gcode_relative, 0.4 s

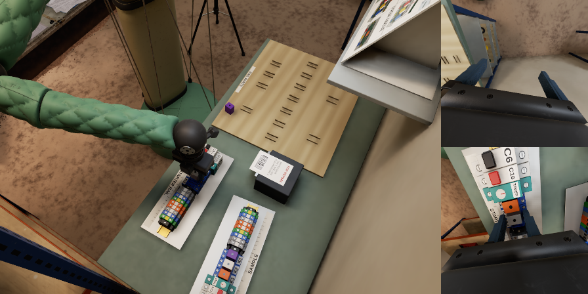R 711 -398 68, 0 0 -100, 95 33 0, 36. L 498 548 254, 0 0 -100, 0 100 0, 110. Base. Camera 1075 -625 953, -37 34 -86, 67 74 0

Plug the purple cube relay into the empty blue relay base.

T1 G91 G1 X-1.1 Y2.3 Z31.5 A0.0 B0.0 C0.0 S32.7
T2 G91 G1 X-0.4 Y0.3 Z0.0
